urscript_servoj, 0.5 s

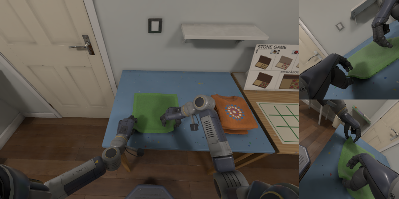R joints 26 24 -35 87 48 -90 -63, 458 -97 837, 0 0 -100, 20 98 0, 41, tips 15 18 124, 24 75 126, 6 75 125, -10 40 66, -21 39 60. L joints 89 34 -141 105 -54 -42 92, 451 100 831, 54 -14 -83, -83 7 -56, 21, tips 15 -29 124, 24 -65 125, 7 -65 125, -10 -40 66, -22 -40 59. Torso joints 603. Base. Camera 110 3 1460, 64 2 -77, 4 -100 0
servoj([0.4615, 0.4158, -0.6178, 1.5143, 0.8357, -1.5696, -1.1000]) # right
rq_move(145) # right
set_thumb([0.015, 0.018, 0.124]) # right
set_index([0.024, 0.075, 0.126]) # right
set_middle([0.006, 0.075, 0.125]) # right
set_ring([-0.010, 0.040, 0.066]) # right
set_little([-0.021, 0.039, 0.060]) # right
servoj([1.5518, 0.5990, -2.4622, 1.8276, -0.9436, -0.7331, 1.6067]) # left
rq_move(199) # left
set_thumb([0.015, -0.029, 0.124]) # left
set_index([0.024, -0.065, 0.125]) # left
set_middle([0.007, -0.065, 0.125]) # left
set_ring([-0.010, -0.040, 0.066]) # left
set_little([-0.022, -0.040, 0.059]) # left
set_torso([0.603])
set_base([0.000, 0.000, 0.0000])

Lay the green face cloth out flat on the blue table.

set_thumb([0.015, 0.019, 0.124]) # right
set_ring([-0.010, 0.040, 0.065]) # right
set_little([-0.021, 0.039, 0.059]) # right
servoj([1.5439, 0.5933, -2.4565, 1.8266, -0.9351, -0.7402, 1.5895]) # left
set_index([0.024, -0.064, 0.125]) # left
set_middle([0.007, -0.066, 0.125]) # left
set_ring([-0.010, -0.041, 0.065]) # left
set_base([0.000, 0.000, 0.0001])
